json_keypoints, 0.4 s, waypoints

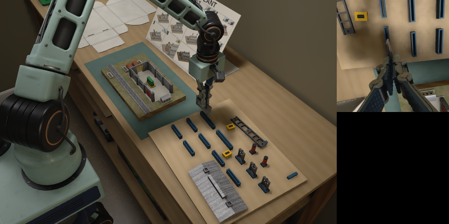R 533 59 103, 0 0 -100, -100 -6 0, 2. Base. Camera 22 -524 871, 37 58 -73, 83 -55 -2
{"arm": {"points": [532.8, 59.5, 223.3, 544.2, 59.8, 103.3, 522.4, 58.6, 103.2]}, "base": [0.0, 0.0, 0.000]}

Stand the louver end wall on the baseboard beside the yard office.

{"arm": {"points": [513.6, 110.1, 240.0, 522.7, 114.9, 120.1, 505.5, 104.6, 120.0]}}
